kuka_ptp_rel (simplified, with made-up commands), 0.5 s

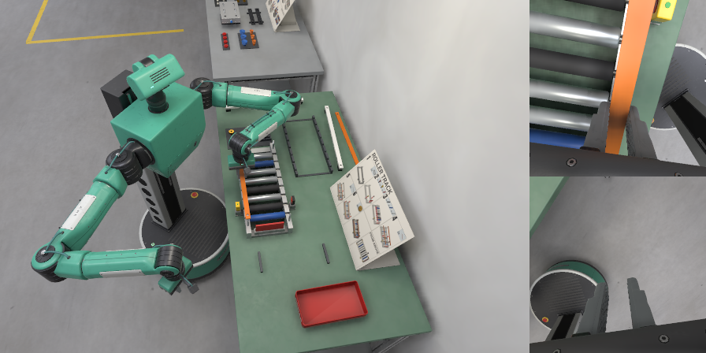R joints 95 80 -83 109 -85 100 -149, 489 -480 191, 0 0 -100, -2 -100 0, 22. L joints 85 30 -82 129 89 -97 47, 393 65 130, 1 1 -100, -79 -62 -1, 19. Torso joints 604. Base. Camera 908 -717 1350, -28 54 -80, 87 49 3

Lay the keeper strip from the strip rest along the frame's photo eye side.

R: PTP_REL {A1 0.01, A2 0.02, A3 0.01, A4 -0.03, A5 0.02, A6 0.01, A7 -0.05}
L: PTP_REL {A1 -0.94, A2 0.15, A3 -2.29, A4 -0.08, A5 -2.39, A6 1.63, A7 -0.26}
L: GRIP(0.1)
